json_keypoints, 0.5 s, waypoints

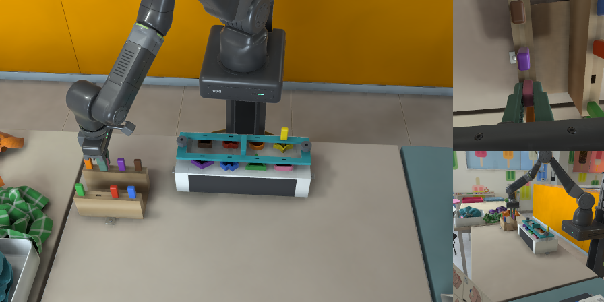R 550 -317 99, 0 0 -100, 100 4 0, 11. Base. Camera 1396 104 1125, -67 -8 -74, -11 99 0
{"arm": {"points": [550.3, -316.0, 219.3, 534.4, -317.2, 99.3, 565.3, -315.8, 99.2]}, "base": [0.0, 0.0, 0.000]}

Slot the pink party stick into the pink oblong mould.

{"arm": {"points": [550.3, -313.0, 309.6, 536.3, -314.1, 189.7, 563.3, -312.9, 189.6]}, "base": [-0.2, 0.1, 0.000]}
